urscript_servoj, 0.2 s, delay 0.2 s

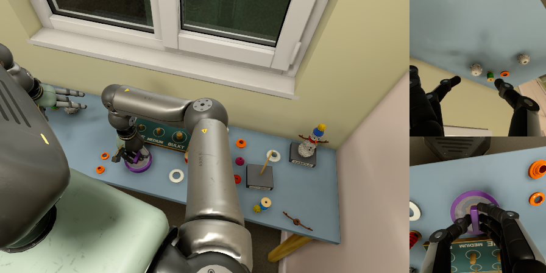R joints 83 -19 -105 73 -76 -3 85, 405 181 44, 2 0 -100, -12 99 0, 8, tips 0 -18 144, 23 8 146, 0 8 146, -23 8 146. L joints 114 95 -117 129 -81 -27 72, 406 502 160, 33 25 -91, -63 77 -1, 64, tips 0 41 145, 23 -102 129, 0 -40 146, -23 -102 129. Torso joints 697. Camera 50 -214 874, 54 20 -82, 40 -91 5
servoj([1.4538, -0.3309, -1.8375, 1.2735, -1.3191, -0.0567, 1.4921]) # right
rq_move(239) # right
set_thumb([0.000, -0.018, 0.144]) # right
set_index([0.023, 0.008, 0.146]) # right
set_middle([0.000, 0.008, 0.146]) # right
set_ring([-0.023, 0.008, 0.146]) # right
servoj([1.9853, 1.6577, -2.0385, 2.2580, -1.4111, -0.4722, 1.2587]) # left
rq_move(126) # left
set_thumb([0.000, 0.041, 0.145]) # left
set_index([0.023, -0.102, 0.129]) # left
set_middle([0.000, -0.040, 0.146]) # left
set_ring([-0.023, -0.102, 0.129]) # left
set_torso([0.697])

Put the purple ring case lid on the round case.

servoj([1.4395, -0.3215, -1.8424, 1.2876, -1.3139, -0.0785, 2.3412]) # right
rq_move(255) # right
set_thumb([0.000, 0.007, 0.132]) # right
set_index([0.023, -0.005, 0.140]) # right
set_middle([0.000, -0.006, 0.140]) # right
set_ring([-0.023, -0.006, 0.140]) # right
servoj([1.9849, 1.6594, -2.0390, 2.2576, -1.4092, -0.4729, 1.2565]) # left
rq_move(125) # left
set_index([0.023, -0.103, 0.129]) # left
set_middle([0.000, -0.040, 0.147]) # left
set_ring([-0.023, -0.103, 0.129]) # left
